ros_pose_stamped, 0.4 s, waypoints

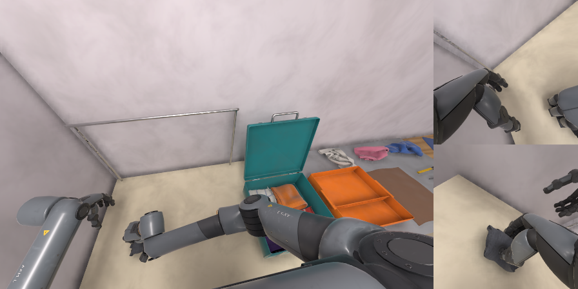R 332 280 32, 1 1 -100, 26 96 1, 19, tips 17 33 121, 25 68 124, 6 70 124, -14 67 121. L 417 394 151, -20 0 -98, -98 -1 20, 80, tips 17 2 123, 28 -94 125, 6 -95 124, -17 -94 121. Base. Head -10 45. Camera 129 -14 757, 70 -12 -71, -17 -98 0
right_pose: {position: {x: 0.3324, y: 0.2801, z: 0.0317}, orientation: {x: 0.134, y: 0.991, z: 0.006, w: 0.002}}
right_gripper: {position: 0.0193}
right_thumb: {thumb_x: 0.0168, thumb_y: 0.0331, thumb_z: 0.1215}
right_index: {index_x: 0.0254, index_y: 0.0680, index_z: 0.1243}
right_middle: {middle_x: 0.0056, middle_y: 0.0699, middle_z: 0.1237}
right_ring: {ring_x: -0.0143, ring_y: 0.0668, ring_z: 0.1212}
left_pose: {position: {x: 0.4168, y: 0.3936, z: 0.1510}, orientation: {x: 0.707, y: -0.700, z: -0.071, w: 0.072}}
left_gripper: {position: 0.0797}
left_thumb: {thumb_x: 0.0167, thumb_y: 0.0019, thumb_z: 0.1234}
left_index: {index_x: 0.0279, index_y: -0.0943, index_z: 0.1251}
left_middle: {middle_x: 0.0056, middle_y: -0.0945, middle_z: 0.1244}
left_ring: {ring_x: -0.0168, ring_y: -0.0944, ring_z: 0.1215}
base: {forward: 0.0000, left: 0.0000, turn_left: 0.000}
head: {pan: -0.174, tilt: 0.786}

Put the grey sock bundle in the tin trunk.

right_pose: {position: {x: 0.3328, y: 0.2766, z: 0.0260}, orientation: {x: 0.135, y: 0.991, z: -0.001, w: 0.001}}
right_gripper: {position: 0.0005}
right_thumb: {thumb_x: 0.0187, thumb_y: 0.0523, thumb_z: 0.1159}
right_index: {index_x: 0.0243, index_y: 0.0532, index_z: 0.1203}
right_middle: {middle_x: 0.0056, middle_y: 0.0607, middle_z: 0.1220}
right_ring: {ring_x: -0.0141, ring_y: 0.0609, ring_z: 0.1211}
left_pose: {position: {x: 0.4173, y: 0.3936, z: 0.1507}, orientation: {x: 0.707, y: -0.700, z: -0.071, w: 0.072}}
left_gripper: {position: 0.0794}
left_thumb: {thumb_x: 0.0168, thumb_y: 0.0019, thumb_z: 0.1234}
left_index: {index_x: 0.0278, index_y: -0.0944, index_z: 0.1251}
left_middle: {middle_x: 0.0056, middle_y: -0.0939, middle_z: 0.1244}
left_ring: {ring_x: -0.0167, ring_y: -0.0946, ring_z: 0.1214}
base: {forward: -0.0001, left: 0.0000, turn_left: 0.000}
